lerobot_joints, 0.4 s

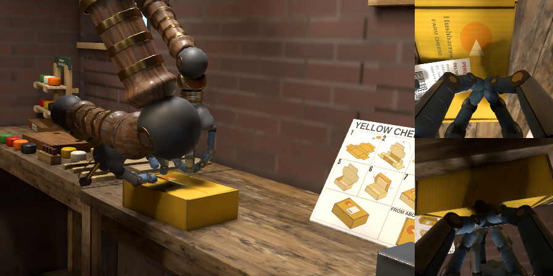R joints 48 34 -142 120 -34 -91 51, 417 64 119, 79 15 -59, 36 67 65, 24, tips 0 -11 179, 22 -1 176, 0 32 179, -32 0 179. L joints 29 85 -127 110 68 -58 -31, 541 94 119, 2 1 -100, 51 86 2, 5, tips 0 13 174, 10 0 173, 0 -12 174, -10 1 174. Torso joints 544. Base. Camera -165 -1270 452, 48 86 -16, 88 -48 4
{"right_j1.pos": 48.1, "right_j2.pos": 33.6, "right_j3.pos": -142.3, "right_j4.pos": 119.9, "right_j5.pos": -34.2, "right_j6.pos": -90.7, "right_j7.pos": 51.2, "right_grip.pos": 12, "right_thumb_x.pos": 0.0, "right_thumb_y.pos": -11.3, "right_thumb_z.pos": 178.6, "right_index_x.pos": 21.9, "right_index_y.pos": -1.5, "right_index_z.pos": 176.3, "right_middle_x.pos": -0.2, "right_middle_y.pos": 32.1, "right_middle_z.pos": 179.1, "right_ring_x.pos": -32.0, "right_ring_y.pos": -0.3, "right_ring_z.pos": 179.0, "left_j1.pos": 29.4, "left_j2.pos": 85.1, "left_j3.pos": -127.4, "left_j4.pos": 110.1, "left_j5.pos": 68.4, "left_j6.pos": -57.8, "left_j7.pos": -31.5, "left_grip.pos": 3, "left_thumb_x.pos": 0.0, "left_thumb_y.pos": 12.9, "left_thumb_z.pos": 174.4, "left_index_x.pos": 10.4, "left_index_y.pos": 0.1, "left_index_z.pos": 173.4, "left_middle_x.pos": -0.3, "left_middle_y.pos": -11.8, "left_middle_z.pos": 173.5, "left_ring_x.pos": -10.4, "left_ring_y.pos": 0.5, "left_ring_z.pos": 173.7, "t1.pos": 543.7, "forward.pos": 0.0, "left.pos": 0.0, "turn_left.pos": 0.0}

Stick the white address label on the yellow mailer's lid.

{"right_j1.pos": 47.5, "right_j2.pos": 33.6, "right_j3.pos": -137.9, "right_j4.pos": 117.7, "right_j5.pos": -32.2, "right_j6.pos": -87.2, "right_j7.pos": 49.5, "right_grip.pos": 12, "right_thumb_x.pos": 0.0, "right_thumb_y.pos": -10.9, "right_thumb_z.pos": 178.4, "right_index_x.pos": 21.9, "right_index_y.pos": -1.5, "right_index_z.pos": 176.5, "right_middle_x.pos": -0.2, "right_middle_y.pos": 32.2, "right_middle_z.pos": 179.1, "right_ring_x.pos": -31.6, "right_ring_y.pos": -0.3, "right_ring_z.pos": 179.0, "left_j1.pos": 29.5, "left_j2.pos": 85.0, "left_j3.pos": -127.4, "left_j4.pos": 110.1, "left_j5.pos": 68.4, "left_j6.pos": -57.8, "left_j7.pos": -31.5, "left_grip.pos": 10, "left_thumb_x.pos": 0.0, "left_thumb_y.pos": 19.9, "left_thumb_z.pos": 178.4, "left_index_x.pos": 19.4, "left_index_y.pos": 0.1, "left_index_z.pos": 178.4, "left_middle_x.pos": -0.3, "left_middle_y.pos": -19.8, "left_middle_z.pos": 178.5, "left_ring_x.pos": -19.4, "left_ring_y.pos": -0.5, "left_ring_z.pos": 178.7, "t1.pos": 543.7, "forward.pos": 0.1, "left.pos": 0.0, "turn_left.pos": 0.0}
